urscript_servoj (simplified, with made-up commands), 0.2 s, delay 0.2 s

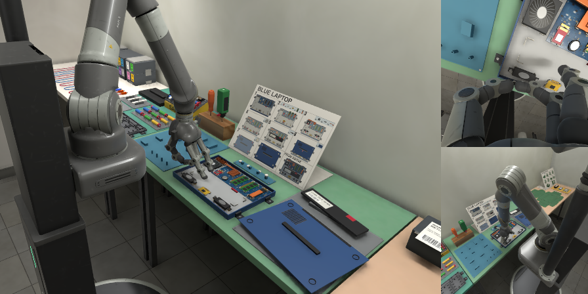R joints -53 29 -42 141 45 29 27, 384 76 66, 1 0 -100, 36 -93 0, 1, tips 0 -14 158, 30 95 176, 0 11 160, -30 108 170. Torso joints 784. Base. Camera -225 -868 737, 56 68 -47, 79 -61 5
servoj([-0.9254, 0.5129, -0.7400, 2.4683, 0.7913, 0.5001, 0.4632])
rq_move(253)
set_thumb([0.000, -0.014, 0.158])
set_index([0.030, 0.095, 0.176])
set_middle([0.000, 0.011, 0.160])
set_ring([-0.030, 0.108, 0.170])
set_torso([0.784])
set_base([0.000, 0.000, 0.0000])

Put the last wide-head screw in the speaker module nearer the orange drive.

servoj([-0.7340, 0.5688, -0.8548, 2.4729, 0.8779, 0.5735, 0.5892])
rq_move(255)
set_thumb([0.000, -0.009, 0.155])
set_middle([0.000, 0.004, 0.156])
set_ring([-0.030, 0.107, 0.171])
set_base([0.000, 0.000, -0.0001])
